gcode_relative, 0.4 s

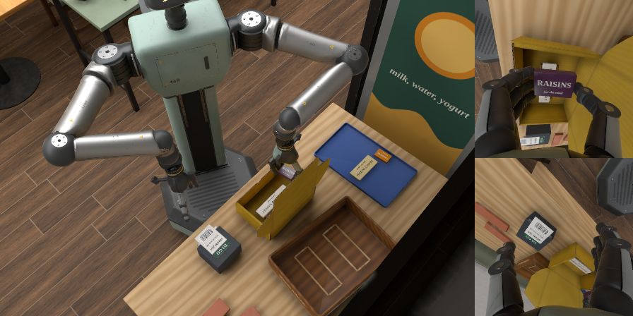R 446 -120 201, 29 9 -95, -93 27 -26, 126, tips 0 -75 145, 23 74 147, 0 74 147, -23 74 147. L 412 261 139, 16 2 -99, 81 57 15, 60, tips 0 40 145, 23 -38 147, 0 -38 147, -23 -37 146. Base. Camera 1194 -83 1646, -51 10 -85, 28 96 -5

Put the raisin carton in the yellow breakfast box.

T1 G91 G1 X0.0 Y-0.3 Z0.0
T2 G91 G1 X38.1 Y-57.0 Z-41.8 A-1.2 B7.8 C-5.3 S45.5
